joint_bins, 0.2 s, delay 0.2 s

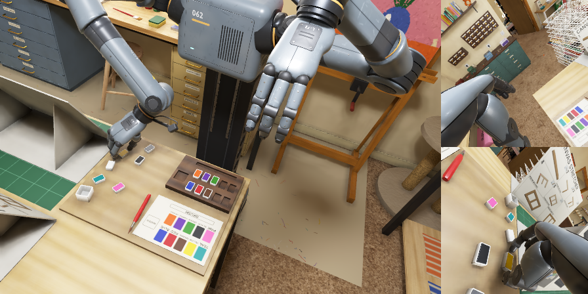R joints 101 41 -116 116 -122 81 -61, 438 -135 29, -5 -29 -96, 93 -36 6, 22, tips 17 20 124, 26 73 125, 6 44 75, -13 40 66. L joints 67 84 -24 115 86 -96 46, 539 279 454, 0 0 -100, -100 0 0, 96, tips 17 13 122, 29 -106 123, 6 -107 125, -18 -107 121. Torso joints 679. Camera 949 338 742, -68 -21 -70, -42 90 14

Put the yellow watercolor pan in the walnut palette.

128 128 128 128 128 128 128 39 128 132 128 127 124 128 128 128 128 128 128 128 128 128 128 128 128 128 128 255 128 128 128 128 128 128 128 128 128 128 128 128 128
